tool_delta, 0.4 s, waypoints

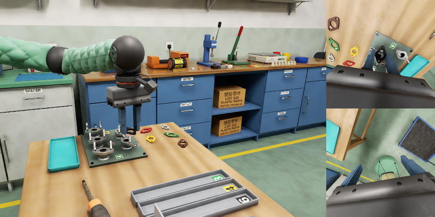R -489 111 432, 0 100 0, -37 0 -93, 110. L -90 274 672, 0 100 0, -82 0 -58, 31. Camera 353, 0 31 95, 100 -1 0

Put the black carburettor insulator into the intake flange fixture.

R499499500500500500500 L475500506500500499490
